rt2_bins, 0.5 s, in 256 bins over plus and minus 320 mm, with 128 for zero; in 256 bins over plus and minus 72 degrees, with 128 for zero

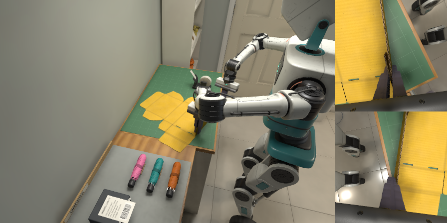R 366 -105 41, 4 24 -97, 99 -15 0, 0. L 419 146 27, 0 0 -100, -99 15 0, 7. Base. Camera 215 923 851, 34 -67 -66, -89 -46 1

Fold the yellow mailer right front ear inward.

0 153 142 127 128 128 128 255 128 128 128 128 128 128 255 128 128 128
